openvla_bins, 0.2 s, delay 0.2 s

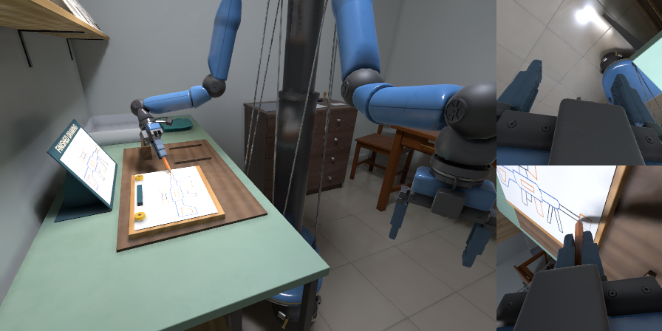R -346 -42 1012, 45 88 -14, -53 39 75, 11. L 307 130 427, -1 91 41, -80 -26 54, 94. Base. Camera 481, 1 -91 -41

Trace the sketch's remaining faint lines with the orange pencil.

131 128 129 128 128 128 1 128 128 128 128 128 128 255 128 128 128
